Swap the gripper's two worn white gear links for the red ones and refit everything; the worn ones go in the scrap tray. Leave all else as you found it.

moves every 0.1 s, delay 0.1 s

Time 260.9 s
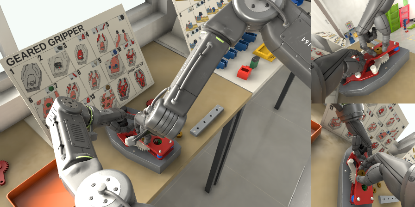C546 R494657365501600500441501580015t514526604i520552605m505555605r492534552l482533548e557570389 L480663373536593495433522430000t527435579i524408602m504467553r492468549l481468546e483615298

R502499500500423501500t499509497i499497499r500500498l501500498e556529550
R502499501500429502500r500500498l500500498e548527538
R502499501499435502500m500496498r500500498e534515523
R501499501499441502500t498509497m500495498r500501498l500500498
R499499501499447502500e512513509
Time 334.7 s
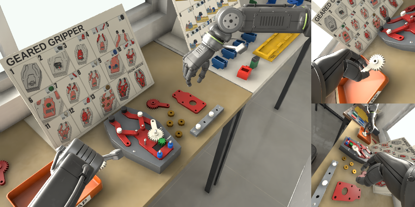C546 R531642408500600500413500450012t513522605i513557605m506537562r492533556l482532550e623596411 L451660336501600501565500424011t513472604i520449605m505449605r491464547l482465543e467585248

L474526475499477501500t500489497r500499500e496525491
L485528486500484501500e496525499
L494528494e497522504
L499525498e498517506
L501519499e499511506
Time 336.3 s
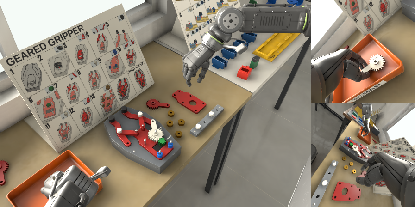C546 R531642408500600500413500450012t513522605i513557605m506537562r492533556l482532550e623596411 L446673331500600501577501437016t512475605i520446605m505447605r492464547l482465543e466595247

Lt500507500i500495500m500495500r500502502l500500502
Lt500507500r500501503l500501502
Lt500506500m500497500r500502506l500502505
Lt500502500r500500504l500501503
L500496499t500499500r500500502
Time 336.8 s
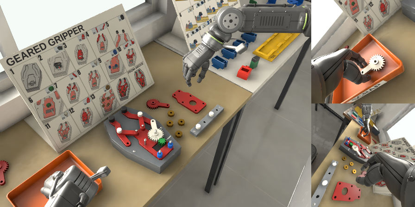C546 R531642408500600500413500450012t513522605i513557605m506537562r492533556l482532550e623596411 L446673331500600501577501437028t512482605i520442605m505442605r492466552l482467547e466595247

L500490499r500500502l501500501
L500484499
L501481499t500499500l500500501
L502479501500503500500r500500501l500500501
L505477504500508500500r500500501l500500501
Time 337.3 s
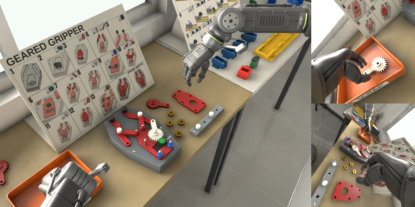C546 R531642408500600500413500450012t513522605i513557605m506537562r492533556l482532550e623596411 L446667331500600501577501436026t513480605i520442605m505442605r492466554l482467548e466592246

L513478511500517500500l500500501
L522481519500527500500l500500501
L530485527500536500500e502485514
L534487531500541500500e502486520
L536488533500543500500e502488525
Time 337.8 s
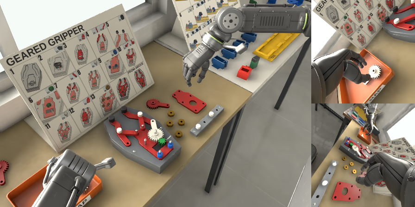C546 R531642408500600500413500450012t513522605i513557605m506537562r492533556l482532550e623596411 L455660340500600500544500410026t513480605i520442605m505442605r492466555l482467550e467587249

L537488534501543500500
L537488534501543500500
L537488534501543500500
L537489534501544500500
L537490535501544499500
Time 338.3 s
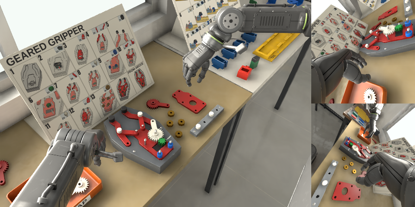C546 R531642408500600501413500450012t513522605i513557605m506537562r492533556l482532550e623596411 L468656353499600499492499400026t513480605i520442605m505442605r492466555l482467550e467588259

L536491533501542499500
L534493530501539499500
L533495529501538500500e511521545
L534496530501539500500e516519550
L536498532501541500500e523517558
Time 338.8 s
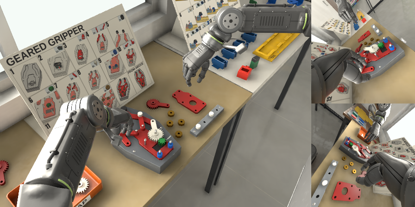C546 R531642408500600501413500450012t513522605i513557605m506537562r492533556l482532550e623596411 L482653366500600500440500420026t513480605i520442605m505442605r492466555l482467550e469598276

L538499534500542500500
L538501534500543500500
L537502533500542500500
L533504527500537500500e555503566
L525507519501527500500e548494552
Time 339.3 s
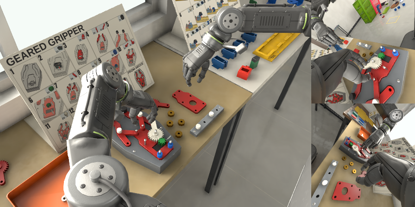C546 R531642408500600500413500450012t513522605i513557605m506537562r492533556l482532550e623596411 L497654381501600499404501471026t513480605i520442605m505442605r492466555l482467550e485604302

L514506512501516501500e536488533
Le521492518
hold
hold
hold
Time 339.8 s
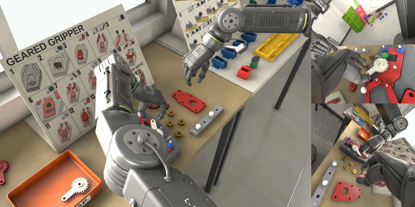C546 R531642408500600500413500450012t513522605i513557605m506537562r492533556l482532550e623596411 L499656384500600500402500480026t513480605i520442605m505442605r492466555l482467550e494601311

hold
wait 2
L501500497
L502500497
hold
hold
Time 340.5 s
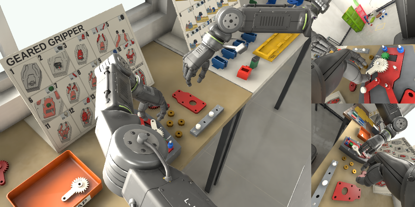C546 R531642408500600500413500450012t513522605i513557605m506537562r492533556l482532550e623596411 L500656383500600500402500480026t513480605i520442605m505442605r492466555l482467550e493601311

hold
L501504498500501500500
L502509498
L502514498500502500500
L502515498
L501514498
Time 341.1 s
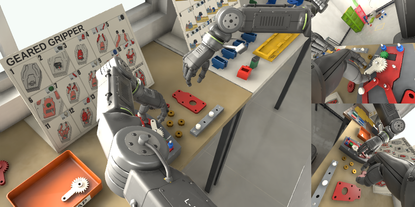C546 R531642408500600500413500450012t513522605i513557605m506537562r492533556l482532550e623596411 L500659383500600500402500481026t513480605i520442605m505442605r492466555l482467550e494603311

L501512498
L501508498
hold
L501501498
hold
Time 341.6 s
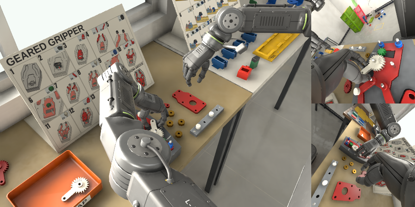C546 R531642408500600500413500450012t513522605i513557605m506537562r492533556l482532550e623596411 L500663383500600500402500482026t513480604i520442605m505442605r492466555l482467550e495605312

hold
Lt500497500i500503500m500503500
Lt500495500i500505500m500505500
Lt500495500i500505500m500505500
Lt500496500i500505500m500505500
Lt500496500i500505500m500505500
Lt500499500i500501500m500501500
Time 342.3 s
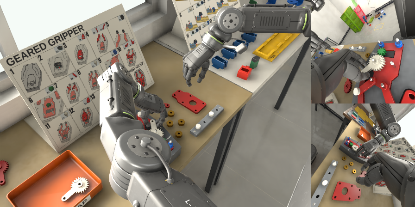C546 R531642408500600500413500450012t513522605i513557605m506537562r492533556l482532550e623596411 L500663383500600500402500482013t513474605i520448606m505448605r492466555l482467550e495605312

Lt500495498i500502499m500502499
Lt501490497i499504498m500503498r500500498l501500498
Lt501488496i499505498m500505498
Lt501490497i499505498r500500498
Lt501489497i499506498m500505498r500500498l501500498
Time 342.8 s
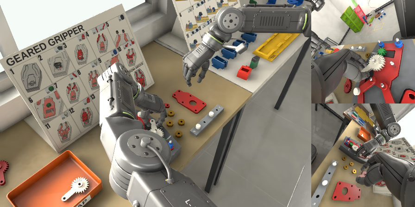C546 R531642408500600500413500450012t513522605i513557605m506537562r492533556l482532550e623596411 L500663383500600500402500482011t513472604i520449605m505449605r492466553l482467548e495605312

Lt501490497r500500498
Lr500500498l500500498
hold
Lr500500498l500500498
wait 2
L501497498r500499498l500499499
L501494498
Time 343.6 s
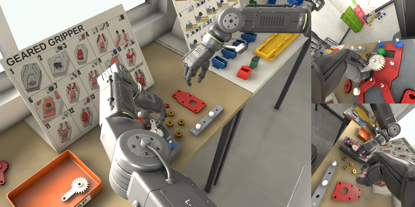C546 R531642408500600500413500450012t513522605i513557605m506537562r492533556l482532550e623596411 L500663383500600500402500482011t513472604i520449605m506449605r492466549l482467544e495605312

L501491498
L500490498
L500488498r499499499l500499499
L500486498
L501484498
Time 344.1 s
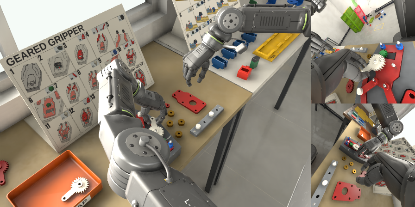C546 R531642408500600500413500450012t513522605i513557605m506537562r492533556l482532550e623596411 L500659384500600500402500482011t513472604i520449605m506449605r491464547l482465543e494603311

L501484497e499489500
L501483497e501487500
L500484498e502488501
L500488498e503492501
hold
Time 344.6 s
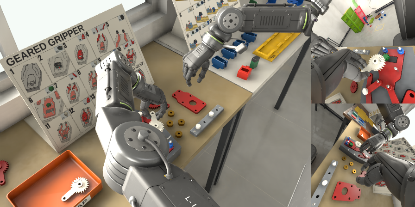C546 R531642408500600500413500450012t513522605i513557605m506537562r492533556l482532550e623595411 L500653383500600500402500482011t513472604i520449605m506449605r491464547l482465543e494598311

hold
hold
hold
hold
L494499493500493500500
L487499487500485500500e473495474
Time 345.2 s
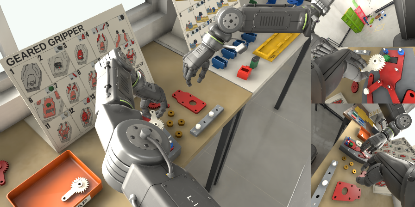C546 R531642408500600500413500450012t513522605i513557605m506537562r492533556l482532550e623596411 L500653383500600500402500479011t513472604i520449605m506449605r491464547l482465543e493598310

L476498478500474500500e456496455
L470497472501466500500e450498443
L465496468501461499500
L464495467501459499500
L463495467501458499500
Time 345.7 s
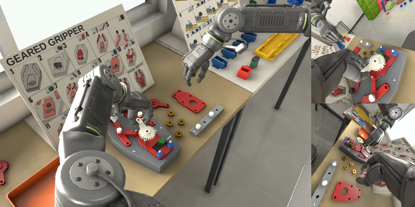C546 R531642408500600500413500450012t513522605i513557605m506537562r492533556l482532550e623596411 L488652373500600500420500440011t513472604i520449605m506449605r491464547l482465543e475595289

R501499499 L463497467501458499500e478477446
L463498467501458499500
L464499467500459499500
L466501469500461499500
L468503471500463499500
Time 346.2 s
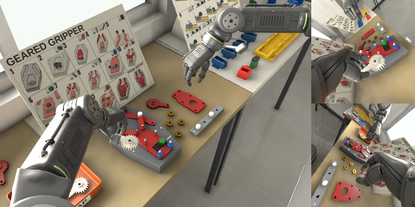C546 R531642408500600500413500450012t513522605i513557605m506537562r492533556l482532550e623596411 L474652360500600500466500406011t513472604i520449605m506449605r491464547l482465543e469584269

L467505471500463500500e503473477
L465507469500461500500e504475481
L464508468500459500500e505478484
L464508468500458499500e503485484
L464509468500458499500e497502480
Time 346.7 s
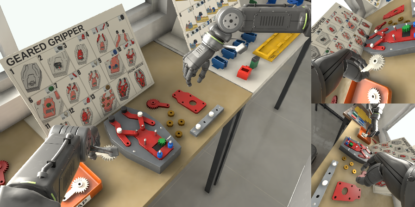C546 R531642408500600500413500450012t513522605i513557605m506537562r492533556l482532550e623596411 L460655348500600500520500402011t513472604i520449605m506449605r491464547l482465543e471574260

L464509468500458500500e491520474
L463510468500457500500e488533471
L461509468500456501500e488540472
L461509468500456501500e491537479
L462511468499456501500e494528490
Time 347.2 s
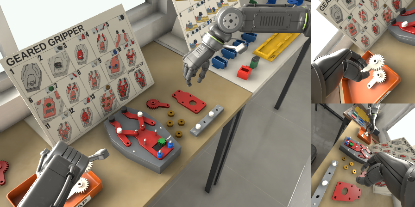C546 R531642408500600500413500450012t513522605i513557605m506537562r492533556l482532550e623596411 L443659335501600501575500434011t513472604i520449605m506449605r491464547l482465543e467585249

L467515472499457501500e497519500
L474520477499460501500e497517511
L483525485499470501500i500505499m499506498e498515514
L491527492499481501500
L497527496
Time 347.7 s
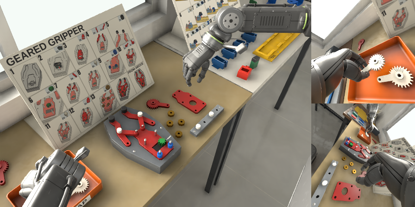C546 R531642408500600500413500450012t513522605i513557605m506537562r492533556l482532550e623596411 L435667328501600500596500471011t513472604i520449605m505449605r491464547l482465543e466592251

L500522498
L501515499500499500500
hold
hold
hold
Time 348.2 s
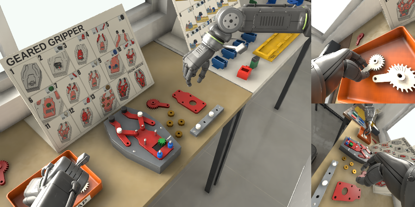C546 R531642408500600500413500450012t513522605i513557605m506537562r492533556l482532550e623596411 L435673327500600500597500474011t513472604i520449605m505449605r491464547l482465543e466595253

hold
Rt499496501i499505501
Rt500487502i499515502
Rt500476501i500525500
Rt500473498i500525497
Rt500480497i501517497
hold
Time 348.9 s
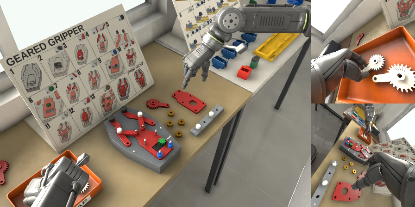C546 R531642408500600500413500450055t512494605i512587605m506537562r492533556l482532550e623596411 L435673327500600500597500474011t513472604i520449605m505449605r491464547l482465543e466595253

hold
hold
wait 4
Rt500507501i499497501 Lt500492498i499504499m500504498
Rt500510499i499492499 Lt500497499i500501499m500501499
Rt500513493i500488492 Lt500501500i500499500m500499500
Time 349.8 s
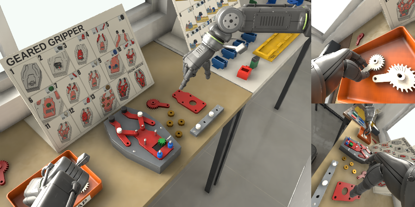C546 R531642408500600500413500450051t513496604i512583605m506537562r492533556l482532550e623596411 L435673327500600500597500474012t513473604i520449605m505449605r491464547l482465543e466595253

Rt500509492i500489489 Lt500501500i500498500m500499500
Rt500504494i500497494 Lt500502500i500498500m500498500
Rt500502498i500501500 Lt500502500i500497500m500497500
Rt500505498i500496500m500500499r500501499 Lt500506500i500493500m500493500r500501501l500500501
Rt500502499i500498499m499500500r500501500 Lt500508500i500493500m500493500r500501504
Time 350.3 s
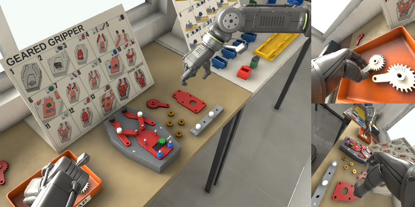C546 R531642408500600500413500450037t513505596i512574598m506537562r492533556l482532550e623596411 L435673327500600500597500474016t513474604i520446605m505446605r491464547l482465543e466595253

Rt500504499i501495499m500500499r500500499 Lt500508500i500493500m500494500r500501503l500502504
Rt500507500i501494499m500500497r500500497l501501498 Lt500506500m500496500r500501506l500501503
R500500499500501500500t500508499i501492499 L500499499l501501504
R495502500500508500500m500500497l501501498 L500494499t500499500m500499500r500500504l501501504
R490505502500516500500i500498499m500500497r500500498l500500498 L500488499t500492500i499502500m500503500r500500501l501501502
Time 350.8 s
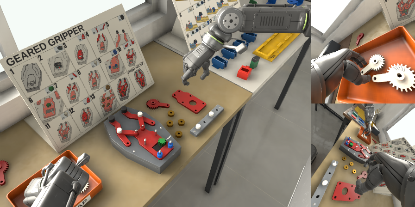C546 R531642408500600500412500452023t513515595i514563595m505537559r492534552l483533547e623596411 L435673327500600500597500474032t513483604i520439605m505439605r491466555l482467548e466595253

R484509503500526500500t500492499i499509499m500500504r500500502l500499502 L500483499t501487498i499505499m500505499r500500498l500500499
R480512504500534500500t500491499r500500504e491495502 L501480499t501488498m500505499l501500498
R477514504500539500500m500500504 L504476500500501500500t500503501i500498501m500499501r500500501l500500502
R475514505500541501500l500500501 L510472501500503500500t499508502i501498501m500498501l500500501
R474515505501541501500 L520469502500506500500l500500502e503481494
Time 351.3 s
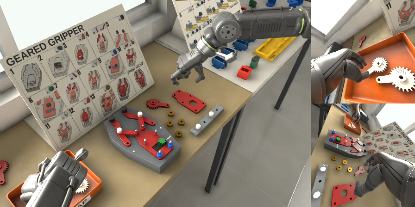C546 R523647410502600500400502494035t513507593i513572594m505537562r492534556l482532549e619595412 L436665328500600500596500473023t513477604i520441605m505442605r491466555l482467549e466591251

R474515505501541501500 L530468504500508500500i500501500
R475515505501541501500 L539467506500510500500
R475516505501542501500 L546465508500512500500
R476517505501542501500e455499502 L551464509500513500500
R476517505501542501500 L552466508500513500500
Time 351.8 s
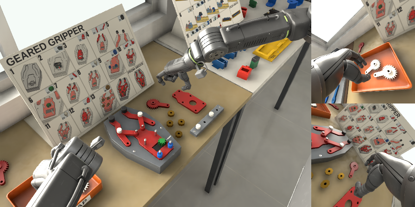C546 R514653412501600499410502544035t513507593i513572594m505537562r492534556l482532550e606594413 L448653330500600500592500462026t512480605i520442605m505441605r491466555l482467550e468583248

R476517505502542501500 L546472507500511499500
R476517505502542501500 L536478505500509499500e504484504
R477518504502542501500e443503492 L523487503e502489504
R479520504501542500500e441496487 L512493501
R484523503501542500500e440490482
